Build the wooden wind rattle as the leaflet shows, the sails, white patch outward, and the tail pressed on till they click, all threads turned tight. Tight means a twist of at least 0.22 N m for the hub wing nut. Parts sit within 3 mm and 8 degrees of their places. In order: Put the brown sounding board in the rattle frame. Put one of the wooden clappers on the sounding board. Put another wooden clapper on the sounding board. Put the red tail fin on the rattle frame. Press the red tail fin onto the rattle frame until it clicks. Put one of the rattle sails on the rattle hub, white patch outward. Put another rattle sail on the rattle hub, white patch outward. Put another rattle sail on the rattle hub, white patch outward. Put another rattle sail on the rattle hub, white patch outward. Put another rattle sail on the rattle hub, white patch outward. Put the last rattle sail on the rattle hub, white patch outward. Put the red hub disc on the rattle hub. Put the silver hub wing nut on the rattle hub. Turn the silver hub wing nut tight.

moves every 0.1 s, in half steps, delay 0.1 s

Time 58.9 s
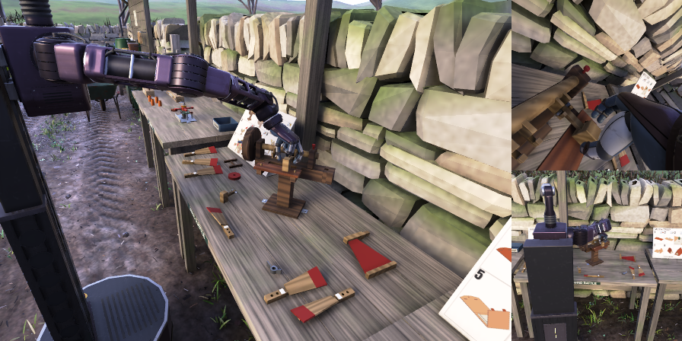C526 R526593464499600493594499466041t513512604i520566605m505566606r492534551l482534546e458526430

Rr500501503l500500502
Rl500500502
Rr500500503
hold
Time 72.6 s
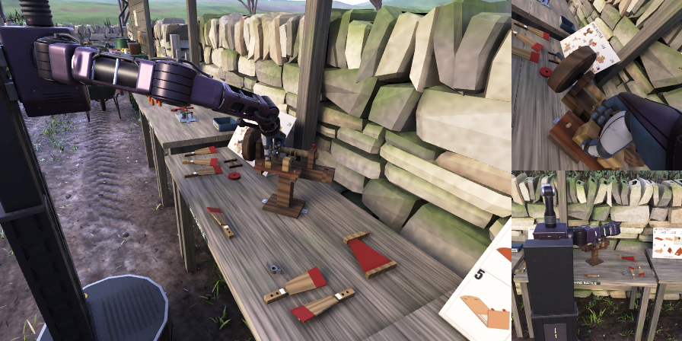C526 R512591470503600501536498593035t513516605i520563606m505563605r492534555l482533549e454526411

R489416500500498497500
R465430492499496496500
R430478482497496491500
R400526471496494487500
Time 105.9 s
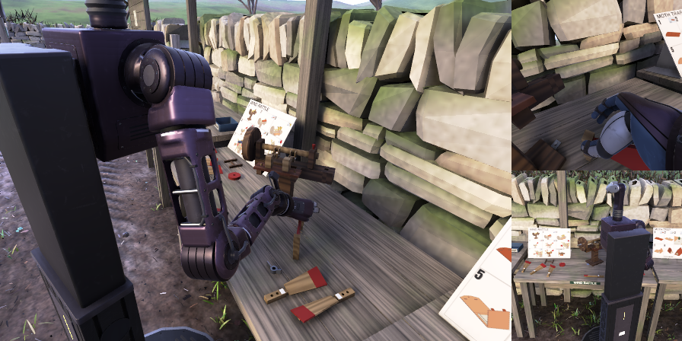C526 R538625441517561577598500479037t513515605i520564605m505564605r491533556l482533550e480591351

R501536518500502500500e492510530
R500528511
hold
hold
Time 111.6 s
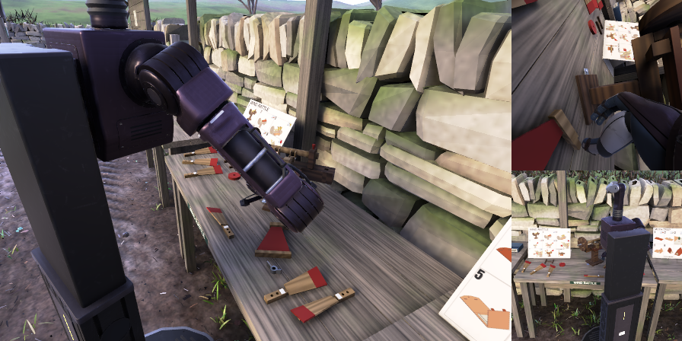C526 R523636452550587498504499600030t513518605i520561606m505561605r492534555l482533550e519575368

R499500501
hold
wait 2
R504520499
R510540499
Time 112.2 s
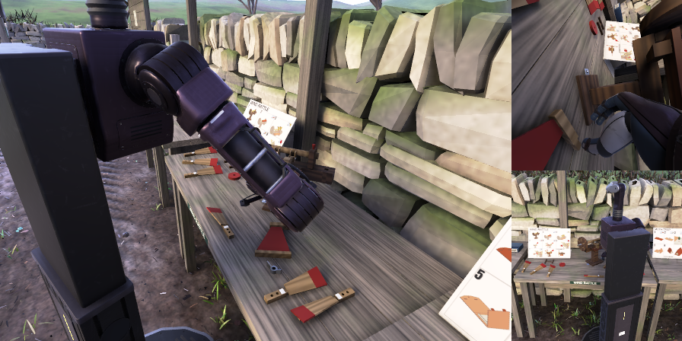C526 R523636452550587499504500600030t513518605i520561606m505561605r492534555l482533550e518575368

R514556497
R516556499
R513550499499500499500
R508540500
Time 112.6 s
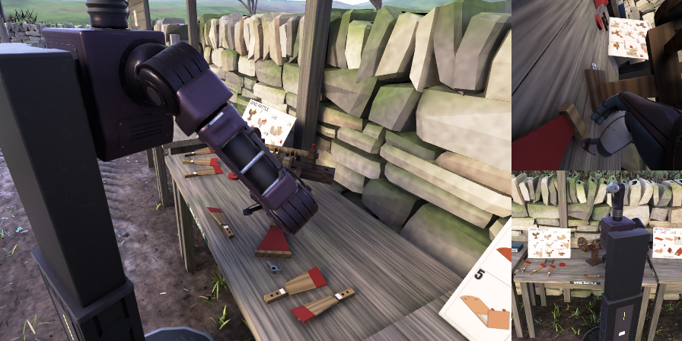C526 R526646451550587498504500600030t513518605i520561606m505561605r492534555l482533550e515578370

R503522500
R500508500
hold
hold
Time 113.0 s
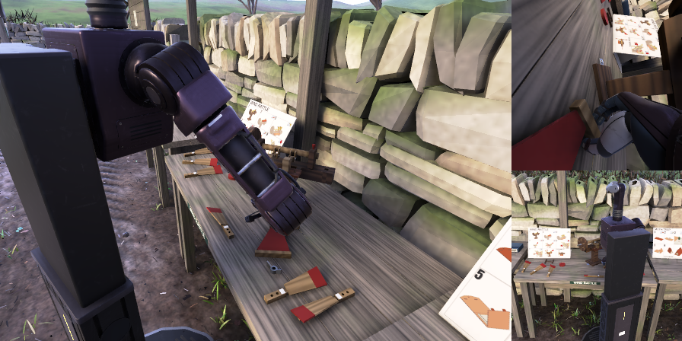C526 R527650451550586498504500600030t513518605i519561606m505561605r492534555l482533550e514579371

Rt500506500i501494500m500495500
hold
Rt500506500m500495500
Rt500505500i500493499m500495500
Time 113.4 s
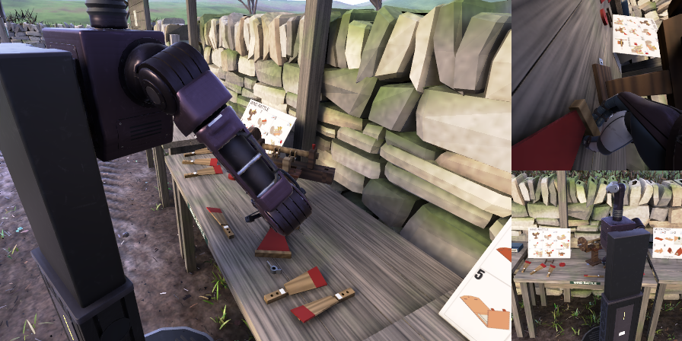C526 R527650452550586499504500600021t513523605i520558606m505557605r492534555l482533550e514579371

Rt500504500i500493499m500495500
Rt500505500i500493500m500495500
Rt499500500i500495500m500499500
Rt500502499i500499499m500499499
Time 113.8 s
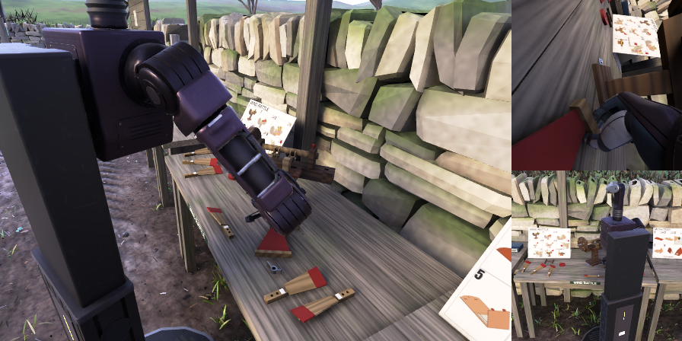C526 R527650452550586498504500600016t513525605i520553606m505553606r492534555l482533550e514579371

Rt501511497i499496498m500495498r500500499l500500499
Rt502520493i499492497m499491496r500500497l500500498
Rt502524491i499488496m499489495
Rt502522491m499489495l501500498
R496490499r500500498l501501498
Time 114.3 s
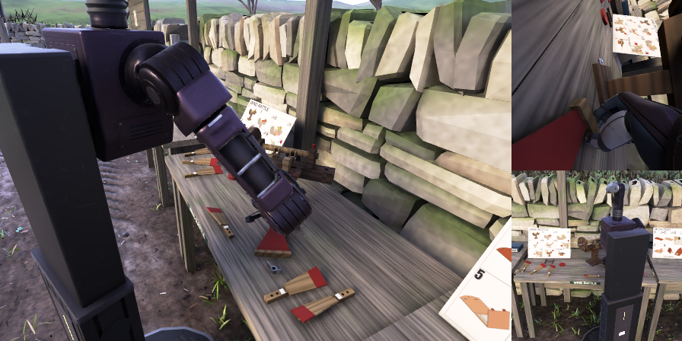C526 R527650452550586498504500600013t513528604i520553605m505553605r492534553l482533548e514579371

R492468500r500500498
R487440501497500503500t501518493i498490497m500490496r500500498l500500498e528474489
R480420500493500507500t501515495i498492498m500492497r500500498l500500498e538464491
R473426495486500514500t501516494r500500498
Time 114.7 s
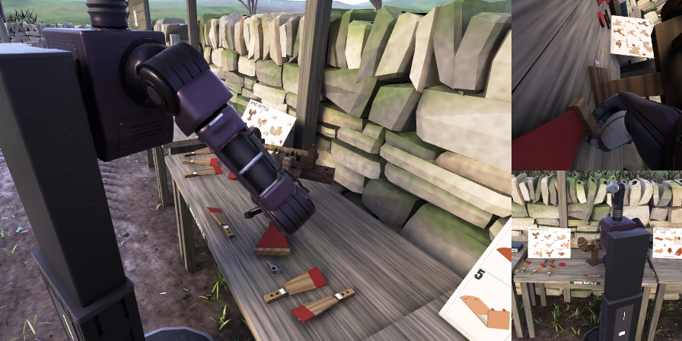C526 R526643451549587497504501600013t513527604i520553605m505552605r492534551l482534546e518575369

R472454491478500524500t501519493i498490497m500491497r500500498l500500498
R475480488474500531500t501521492i498489496m500490496r500501498
R475490488473500535500t501522491l500501498
R475492488473500535500
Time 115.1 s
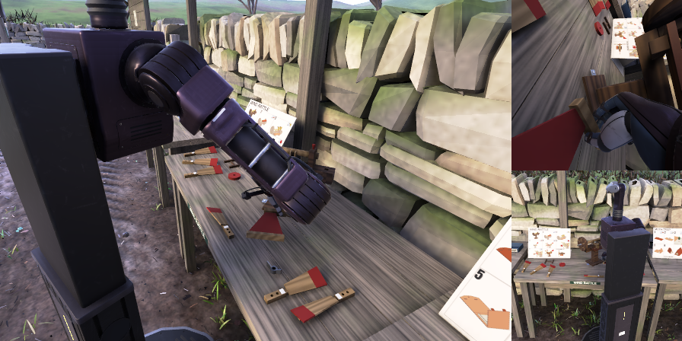C526 R520635449535592485503516599013t513527604i519553605m506552605r492534548l482534544e524570372

R475492488474500536500i499489496r500501499
R475492488478500538500
R478490488482500539500
R478490488484500541500t501519493i499491497m499492497r499501499l500501500
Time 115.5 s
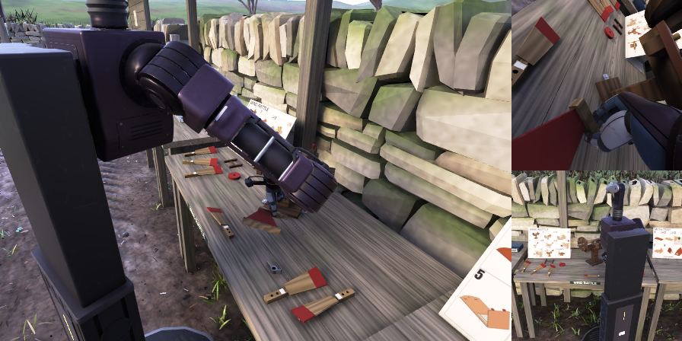C526 R515633446512594469496532595013t513527604i520552605m506552605r492535547l482535543e526567375

R479490490488500542500t500517494i499492497m499493497
R480492491492502544500t500516495i499493498
R485492493496502542500
R487494493499504542500
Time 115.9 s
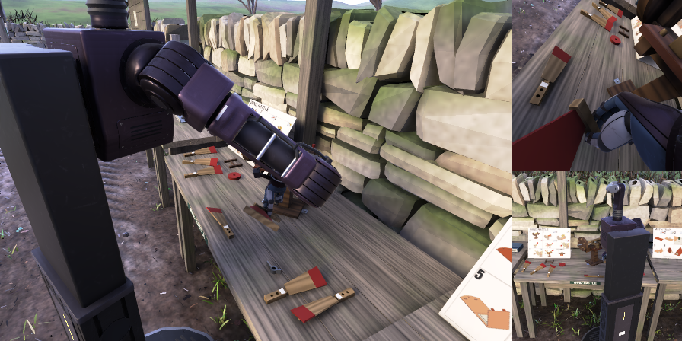C526 R511632443486591462487536592013t513527605i520552605m505552605r491536547l481536543e527565375

R490494493505504543500
R494496494509506541500t502519493i499492497m499492497
R497498494512508541500t502521492i499491497m499491497
R500498497515510538500t503523491i498490497m499490496
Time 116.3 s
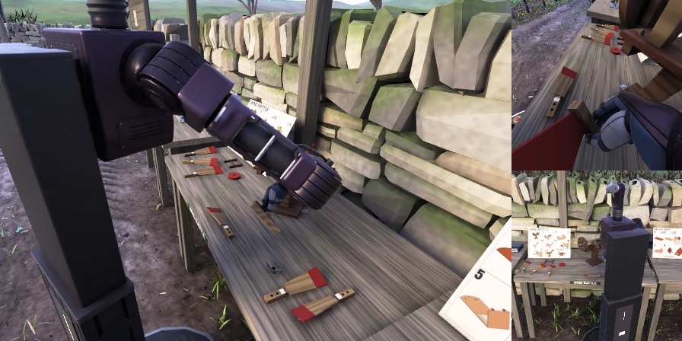C526 R509631442459585466480528594013t512526605i520552605m505552605r491536547l481536543e526567373

R500500497518512536500
R499498496519514534500
R496498493522516531500i499489496
R492496491524518530500
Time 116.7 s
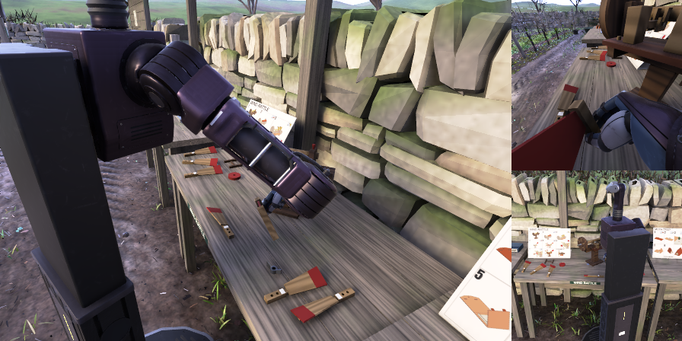C526 R509630442440576478482514597013t512527605i519552605m504553605r491536547l481536543e524569371

R487496490526520527500
R485494487526522525500
R480494486526524525500
R478494485526524522500
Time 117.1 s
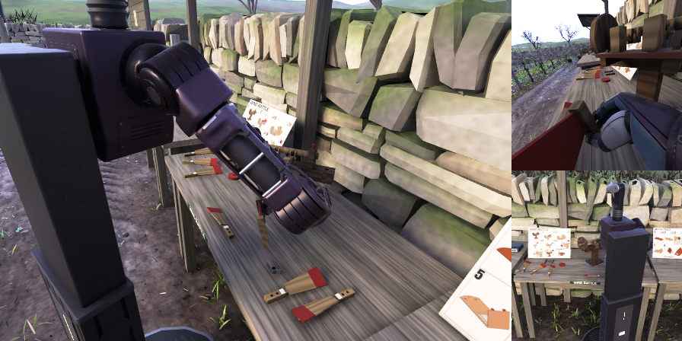C526 R506629441424565499494495600013t512527605i520552605m505553605r491536547l481536543e519574364

R475494485526524522500e461522460
R479508487522520517500
R485534490517516512500
R489550494510510507500
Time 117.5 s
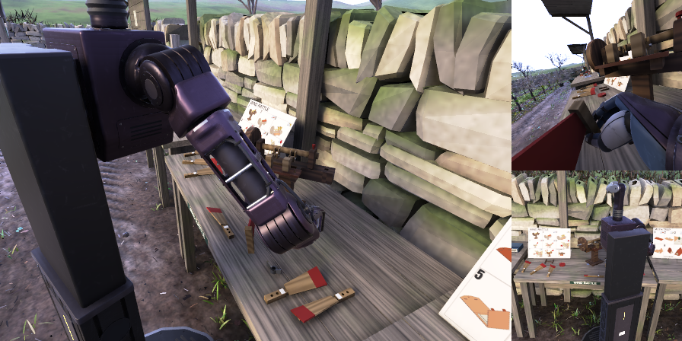C526 R502629438417551523513477596013t511527605i520552605m505553605r491536547l481536543e509580357

R493544498
R496528501
R499516501
R499508501t505523491
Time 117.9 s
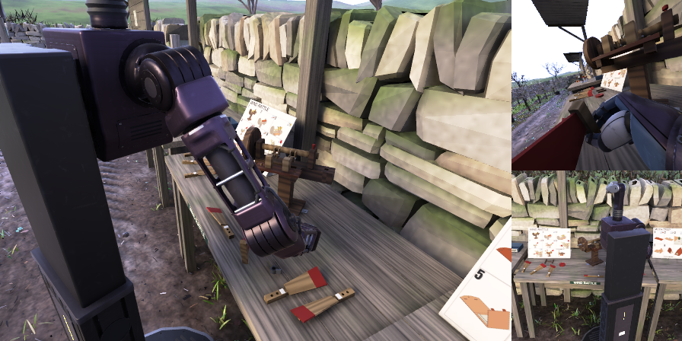C526 R501636438417548528517474595013t511527605i520551605m505553605r491536547l481536543e506584361

R499504501
hold
Rt504519493i498492497m500491496
Rt504516494i499493497m500493497
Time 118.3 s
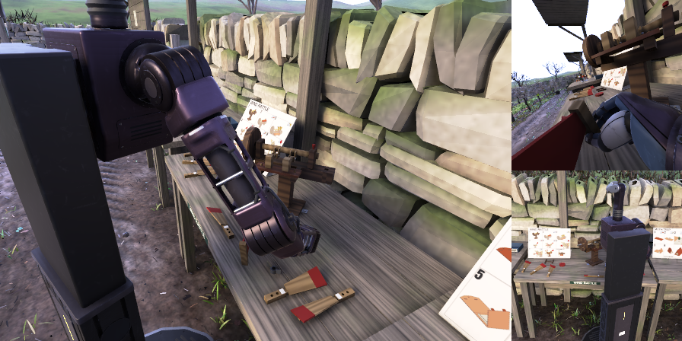C526 R501637438417548527517474595013t512527605i520552605m505553605r491536547l481536543e506584361

hold
hold
Ri499493498
hold
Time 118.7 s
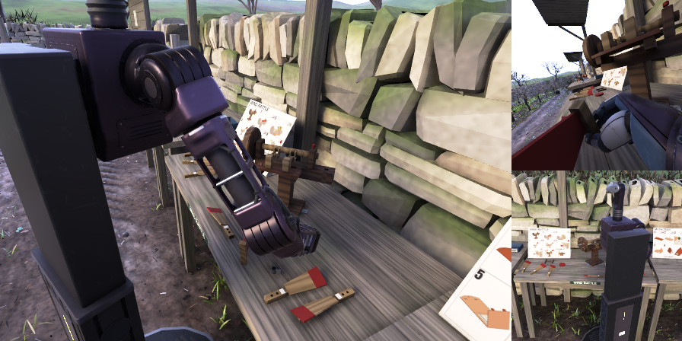C526 R501637438417548527517474595013t512526604i520552605m505553605r491536547l481536543e506584361

R499500501
R499506501497500500500
R499512501493500498500
R497516503492500500500t504518494m500492497
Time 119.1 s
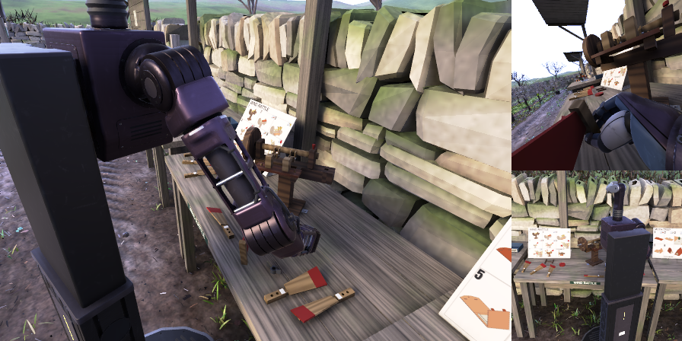C526 R501638438417548527517475595013t513527604i520552605m505553605r491536547l481536543e506584361

R497518503492500500500t504520493i498491497m500491497
R499516501t504522492i498490497m500490496
R499512501t504523491i498489496
Rt504522491m499489495
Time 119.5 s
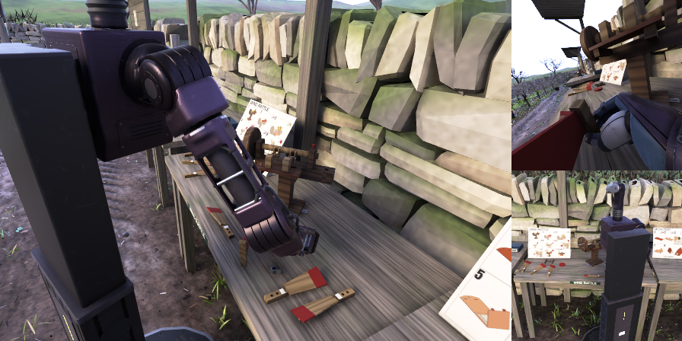C526 R501641438417550525516480596013t513527604i519552605m505553605r491536547l481536543e506584364

R499502501
Rt503519493i499491497m499491496
Rt503521492i499490497m500490496
Rt503522491i499489496
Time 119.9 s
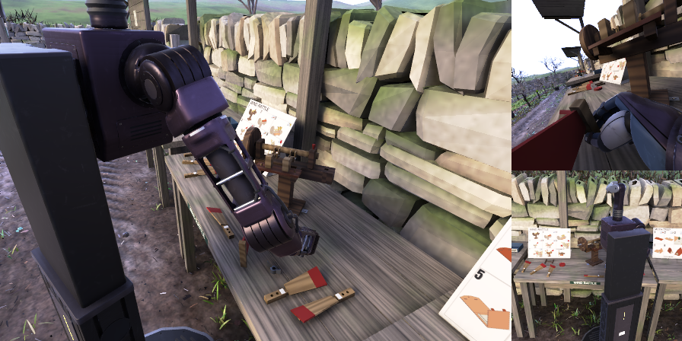C526 R501642438417550525516479596013t513527604i519552605m505552605r491536547l481536543e505585364

Rt502512496i499495498m500495498
Rt500499500i499500500m499500500
Rt500498500i499502500m499502500
Rt500496500i500504500m499504500
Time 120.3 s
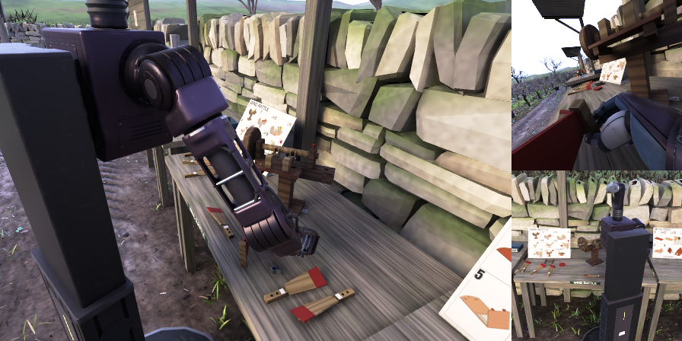C526 R501642438417550525516479596015t513525605i519553605m505553605r491536547l481536543e505585364

Rt500490500i500511500m500511500r500500501l500500501
Rt500489500r501497503l501498504
Rt500492500i500507500m500507500r500498505l500499503
Rt500497500m500502500r500499503l501498504
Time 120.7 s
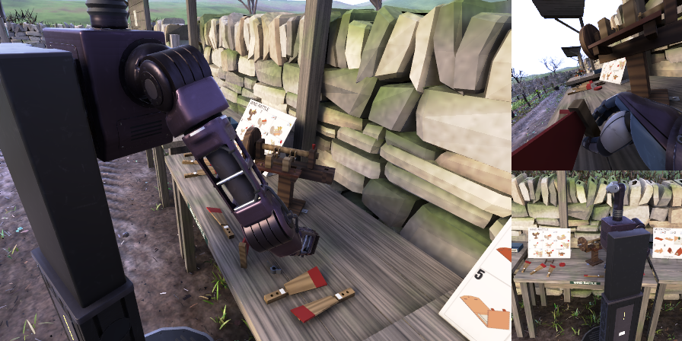C526 R501642438417550525516480597034t513516605i519563605m505563605r492534549l482534545e505585364

Rr500500502l500500503
Rr500501503l500500501
Rl500500501
Rr500501503l500500501
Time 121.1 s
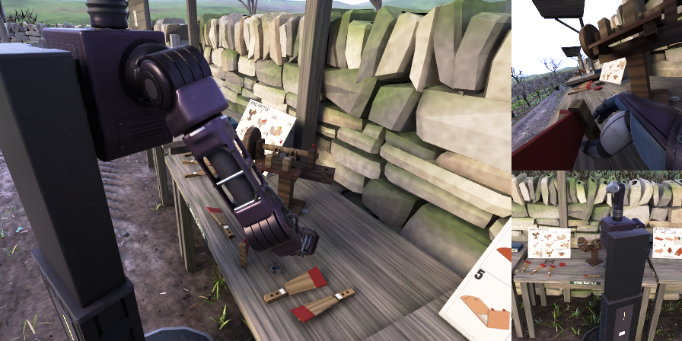C526 R501642438417550525516480597037t513514605i519564605m505564605r492534553l481534548e505585364

Rr500500502
hold
Rl501500501
Rr500499501
R510500499
R528500495l500499501
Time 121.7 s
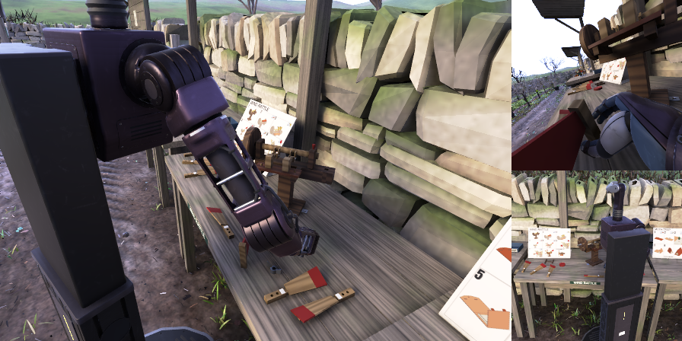C526 R501642438417550525516480597037t513514605i519564605m505564605r492534555l482534549e505585364

R548488492
R558468491
R564446488497502497500
R570426486493506493500e548454451
